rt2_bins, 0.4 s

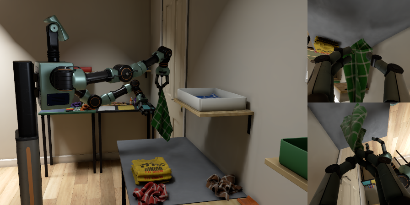R 703 -67 1192, 8 32 -95, -89 46 8, 0, tips 0 -4 144, 12 4 146, -12 4 147. L 668 52 1001, 17 -65 -74, 97 24 0, 31, tips 0 25 145, 12 -23 146, -12 -24 147. Base. Camera -137 -1629 1413, 44 88 -18, 89 -45 1

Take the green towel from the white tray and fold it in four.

0 128 128 128 128 128 128 255 128 128 128 128 128 128 128 128 128 127 121 126 127 130 136 176 128 131 128 128 125 128 128 125 128 128 128 128
